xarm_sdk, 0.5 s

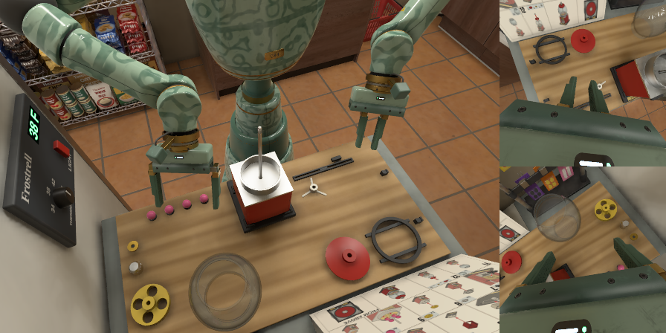R 506 -344 224, 53 -22 -82, -40 -92 -2, 110. L 507 82 221, 48 -31 -82, -53 -85 0, 24. Base. Camera 829 -298 792, -53 16 -84, 34 94 -4
right.set_servo_cartesian([506.0, -343.6, 224.4, -178.9, -34.9, -24.1])
right.set_gripper_position(850)
left.set_servo_cartesian([506.5, 82.2, 221.0, 179.8, -34.8, -32.0])
left.set_gripper_position(184)
base.move(0.0, 0.0, 0.0)

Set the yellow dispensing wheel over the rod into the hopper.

right.set_servo_cartesian([505.9, -344.3, 224.2, -178.9, -34.9, -24.1])
left.set_servo_cartesian([506.4, 81.5, 221.1, 179.9, -34.8, -32.1])
base.move(38.7, 20.1, 0.1)
